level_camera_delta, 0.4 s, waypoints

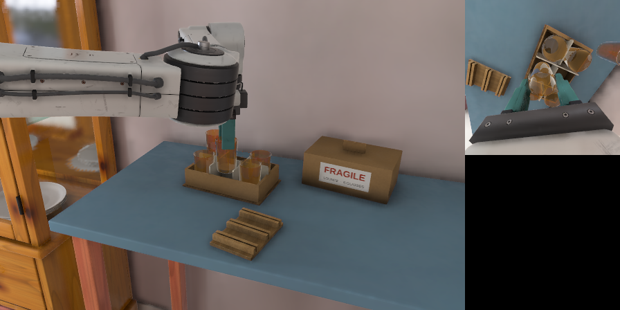R -13 330 862, 0 100 0, -14 0 99, 52. Base. Camera 461, 0 39 92, 100 0 0

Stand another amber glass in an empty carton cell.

R500547500500500500494 B500500500
